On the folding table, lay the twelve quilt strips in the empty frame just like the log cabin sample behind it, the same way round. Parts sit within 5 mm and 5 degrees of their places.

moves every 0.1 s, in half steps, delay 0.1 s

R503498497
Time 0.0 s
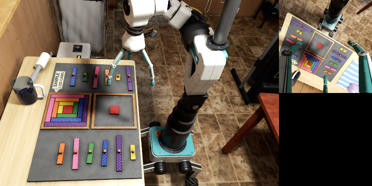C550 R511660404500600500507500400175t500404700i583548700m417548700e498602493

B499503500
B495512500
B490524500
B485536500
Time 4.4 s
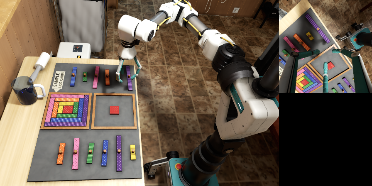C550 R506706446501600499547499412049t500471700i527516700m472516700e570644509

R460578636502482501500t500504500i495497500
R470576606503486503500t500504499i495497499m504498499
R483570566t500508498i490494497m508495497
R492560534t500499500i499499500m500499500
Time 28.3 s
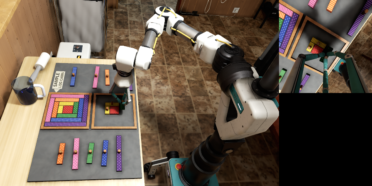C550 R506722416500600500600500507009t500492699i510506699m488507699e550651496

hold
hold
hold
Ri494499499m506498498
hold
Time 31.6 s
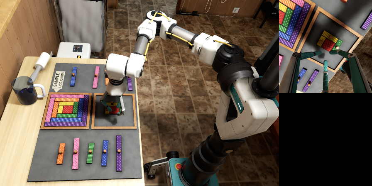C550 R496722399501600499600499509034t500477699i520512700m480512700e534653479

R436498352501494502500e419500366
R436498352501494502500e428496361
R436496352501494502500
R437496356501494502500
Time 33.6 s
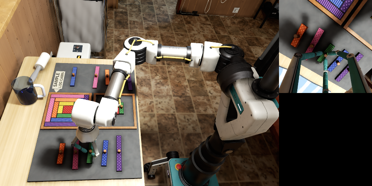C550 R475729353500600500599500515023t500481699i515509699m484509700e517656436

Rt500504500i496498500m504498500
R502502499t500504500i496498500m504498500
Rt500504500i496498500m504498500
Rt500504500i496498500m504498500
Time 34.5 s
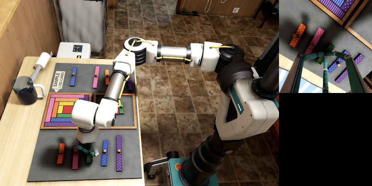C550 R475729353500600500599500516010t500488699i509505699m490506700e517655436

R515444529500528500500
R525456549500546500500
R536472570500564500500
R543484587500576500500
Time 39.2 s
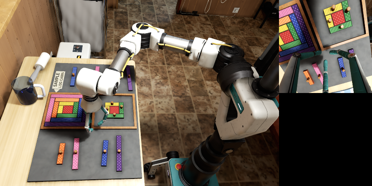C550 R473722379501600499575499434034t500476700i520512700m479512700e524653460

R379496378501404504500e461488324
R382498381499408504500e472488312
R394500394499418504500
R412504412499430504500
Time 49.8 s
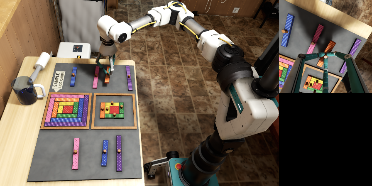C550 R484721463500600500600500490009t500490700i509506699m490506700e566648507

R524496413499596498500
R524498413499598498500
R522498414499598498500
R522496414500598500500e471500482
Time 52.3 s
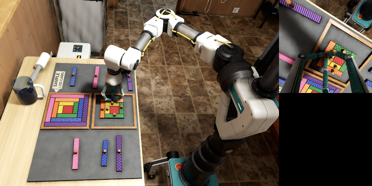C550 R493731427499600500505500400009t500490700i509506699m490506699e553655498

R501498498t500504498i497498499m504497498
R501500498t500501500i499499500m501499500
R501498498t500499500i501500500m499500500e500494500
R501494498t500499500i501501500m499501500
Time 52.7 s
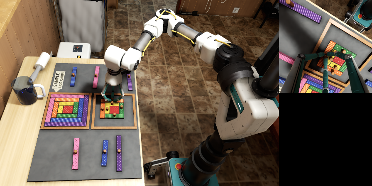C550 R493731427498600500505500400011t500489700i510506699m489506699e553655498

R501486498t500498500i502501500m498501500
R501476498t500498500i502502500m498501500
R501462491t500493500i505503500m495503500
R502454479500498500500t500489500i509505500m491505500
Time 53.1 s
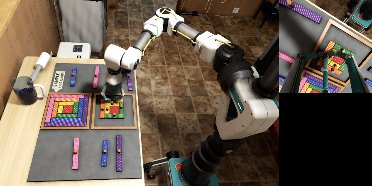C550 R493728426498600500505500400018t500485700i513508699m486508699e552653498

R501456448500492500500m493504500
R499466415502488499500m497502500
R498478377501482498500e424500431
R497488353501480498500e412502412
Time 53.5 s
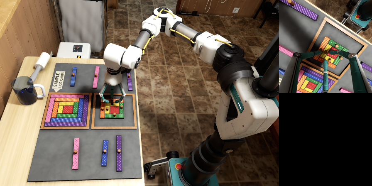C550 R493723418498600500509500400035t500476700i520512699m480512700e548652494

R496494338500478500500t500500499e407502395
R496498332500478500500e410504385
R496498332500478500500e416504377
R496498332500476500500
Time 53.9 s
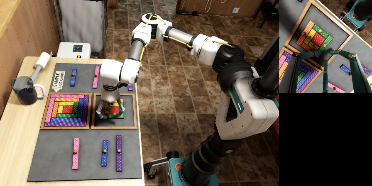C550 R492722390499600500522501402034t500476699i520512699m480512700e530652473

R496498332500476500500
R498498335500476500500
R497502354500480500500
R498506379498484501500
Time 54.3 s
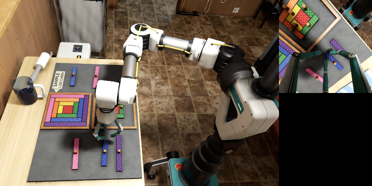C550 R491723365500600501534501406035t500476699i520512699m480512700e520653451

R499510416498488501500
R502514451
R501514477
R501512491
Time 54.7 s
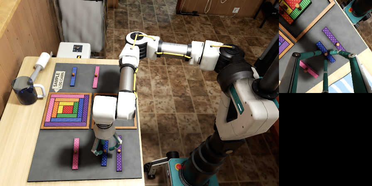C550 R491724355500600500539500408035t500476699i520512699m480512700e518654443

hold
hold
hold
hold
R504512499t500504500i496497500m504497500e500502500
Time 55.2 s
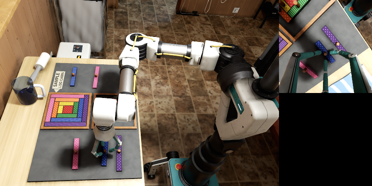C550 R491726354500600500539500408035t500476699i520512699m480512700e518655442

R502526499
R502530499t500504500i496497500m504497500
R502526499t500504500i496498500m504498500
R502516499t500504500i496498500m504498500
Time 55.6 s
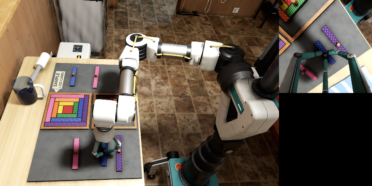C550 R491729354500600500539500408025t500481699i516509699m484509699e518657442

Rt500504500i496498500m504498500
R501502498t500504500i496498500m504498500
Rt500504500i496498500m504498500
Rt500504500i496498500m504498500
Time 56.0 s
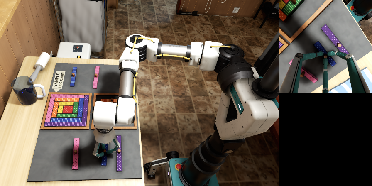C550 R491731355500600500539500408015t500486699i512507699m488507699e518657442

R501496498t500504500i496497500m504497500
R502486499t500501500i497498499m503498499
R502472499t500503498i495497497m506497497
R506452505
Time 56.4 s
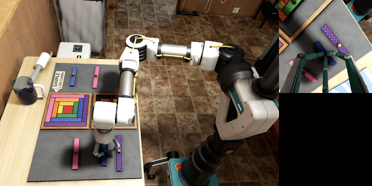C550 R491731354500600500539500408010t500488700i510505700m490505700e518657442

R509440516i495498498m505498498
R520444544
R529456575500498500500
R542472609e535484608
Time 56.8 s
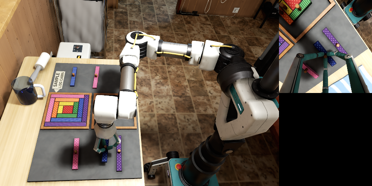C550 R491723357500600500539500408010t500488698i510506699m491505699e518654445

R549484631502496499500
R555492644501496498500
R558496648501496498500
R558498649
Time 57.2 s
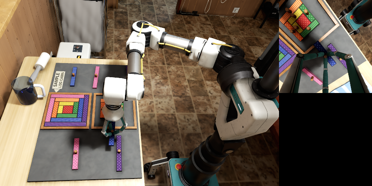C550 R498720376499600500541500409010t500488698i510506699m491505699e525652463

R558498648502496499500
R557500646502496499500e607492630
R554502636502496499500
R545506612
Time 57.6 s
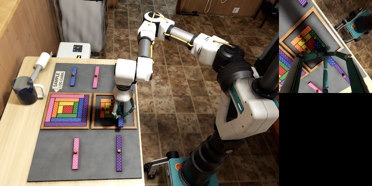C550 R506720399500600500542500409010t500488698i510506699m491505699e539652485

R533508582
R521508548
R511506524
R507504508
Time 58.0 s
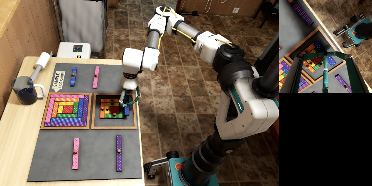C550 R512722415500600500543500410010t500488698i510506699m491505699e552651498

hold
hold
hold
R501518498498498501500
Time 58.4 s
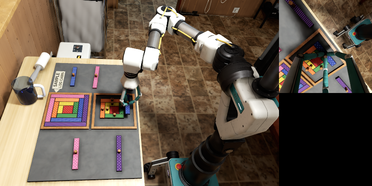C550 R513722416500600500543500410010t500488698i510506699m491505699e553651498

R501536498496498501500
R502548499
R500544500
R498532499
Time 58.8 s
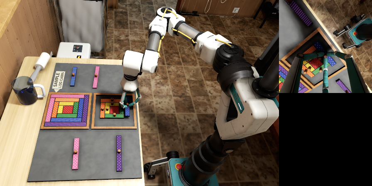C550 R513728416500600499544499410010t500488698i510506699m491505699e554653498

R495518497
R495508497
R497502497
Rt500502500i495496498m504497498
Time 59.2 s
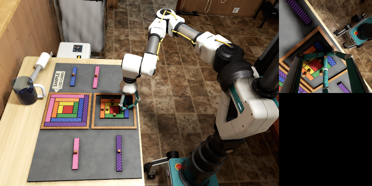C550 R512731416500600499544499410010t500488698i510506699m491505699e554655498

hold
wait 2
R501498498t500502499i497499499m502499499
R501500498t500501500i499500500m501500500
R501498498t500499500i501500500m499500500
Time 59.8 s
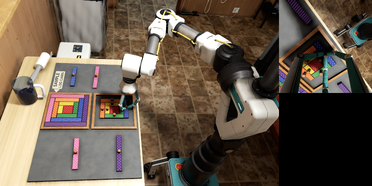C550 R511731416500600499544499410010t500487699i510505699m490505699e554656498

R501494498t500498500i502501500m499501500
R502486499t500497500i502501500m498501500
R500474500t500497500i503501500m497502500
R497460503t500492500i507504500m492505500
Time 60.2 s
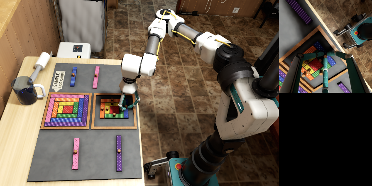C550 R511731416500600499544499410014t500485699i512506699m489506699e554655498

R486452509t500487500i512507500m488507500
R458456526i511507500m489507500
R427464543e501480502
R397478561e495482497
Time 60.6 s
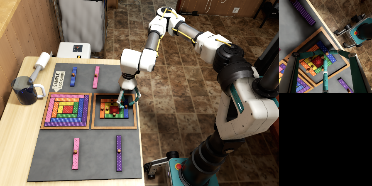C550 R508724418500600499544499410042t500472699i524513699m477513699e554652499

R375488576
R363494584502502499500
R357496588
R357496588
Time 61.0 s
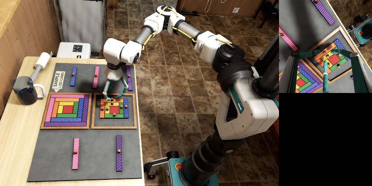C550 R491723428501600498544498410045t500471699i525514699m475514699e552651497

R357496588502502501500
R357496588e453498456
R356496588501502504500e443496444
R356496588501502504500e435492432
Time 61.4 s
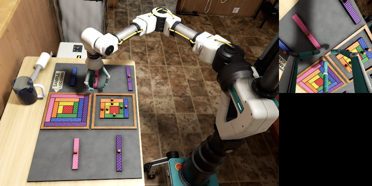C550 R468722442501600499543498410045t500471699i525514699m475514699e545651492

R361496587503502503500
R377498575
R398498563503502503500
R433498541
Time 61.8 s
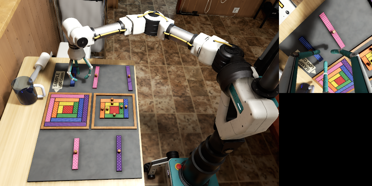C550 R445723456501600499542498409045t500471699i525514699m475514699e535650480

R461498524
hold
R495498504
hold
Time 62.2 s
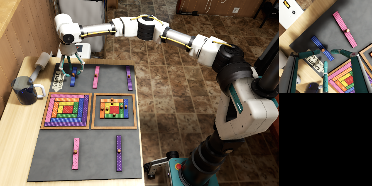C550 R436723461500600499542499409045t500471699i525514699m475514699e529650471

hold
R503498497
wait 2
R505502503t500504500i496498500m504498500
R504508507500498500500
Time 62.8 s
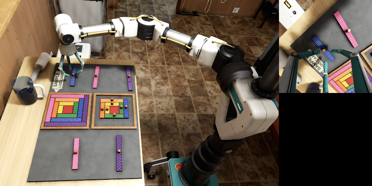C550 R436723461500600500542500409045t500471699i525514699m475514699e529650471

R504512511t500504500i496498500m504498500
R504512513t500504500i496498500m504498500
R504512511500498500500t500504500i496498500m504498500
R504512511t500504500i496498500m504498500
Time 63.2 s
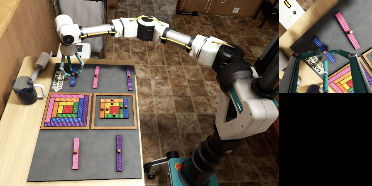C550 R436725463500600500543500409032t500477699i520511699m481512699e529651471

R504518507500498500500t500504500i496498500m504497500
R503522503t500504500i496498500m504497500
R504524499t500504500i496498500m504497500
R503520497t500504500i496498500m504498500
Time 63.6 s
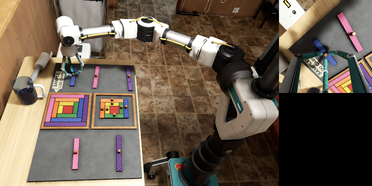C550 R436728465500600500543499410021t500483699i515508699m486508699e529652471

R503514497t500504500i496498500m504498500
Rt500504500i496498500m504498500
Rt500504500i496498500m504498500
R504496499t500504500i496498500m504498500
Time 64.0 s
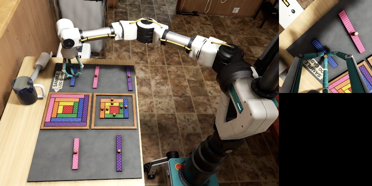C550 R436731465500600500543500410011t500488699i510506700m491506699e529654471

R504484499t500501500i498499500m501499500
R505470496t500503499i495496498m505497498
R508452493500502500500
R516440483501508502500t500505498i493496497m506496497
R536442462502524499500m506497498e520476530
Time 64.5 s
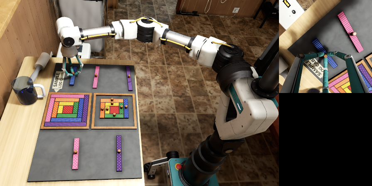C550 R436728465500600500543500410010t500488700i510506700m491505699e529652472

R558454438502540499500
R581470410500556500500i494496498
R599484392500568500500
R608494381499576498500
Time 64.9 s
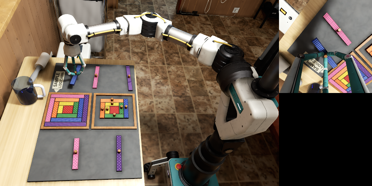C550 R443721457500600501527501404009t500488699i509506700m491505699e534649479

R613496377498580499500e533504538
R612496376498582499500
R614498375498582499500
R614498375499582498500
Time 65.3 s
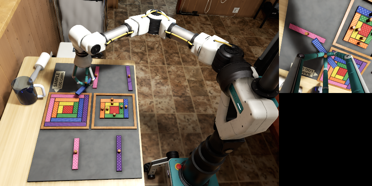C550 R460720438499600501486500401009t500489699i510506700m492505699e539650486

R614498375499582498500
R612498376499582498500
R613498377498582499500e490506488
R610500381498580499500e483504480
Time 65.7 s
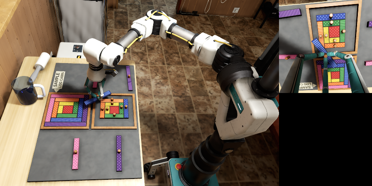C550 R477720419500600501445500416009t500489699i510506700m492505699e540651486

R603502387498576499500
R584504407499562498500
R564508430499546498500
R539508457500530500500
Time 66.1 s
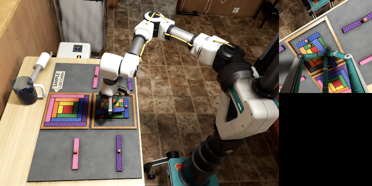C550 R493721401500600500417500445009t500489699i510506700m492505699e537652482

R522508476t500504499i494495498
hold
hold
hold
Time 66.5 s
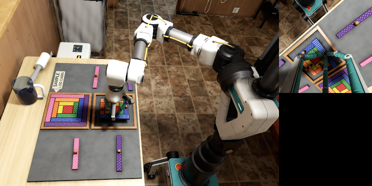C550 R498722396500600500410500456009t500488699i510506700m492505699e535653480

hold
R502518499498496501500
R501536502496494501500
R501546502
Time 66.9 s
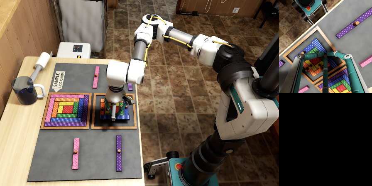C550 R498725396500600499411499455009t500488699i510506700m492505699e536655480

R501544502
R501532504
R502518506
R502508506
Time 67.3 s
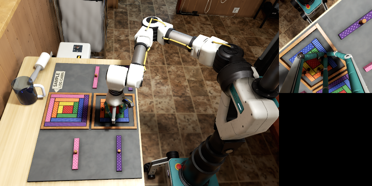C550 R498731397500600498411499454009t500488699i510506700m492505699e537658481

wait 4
R502500499t500503499i495496498m504498499
Rt500501500i498499500m501499500
Rt500499500i501500500m499500500
R502496499t500499500i501501500m499501500
R501486498t500498500i502501500m498501500
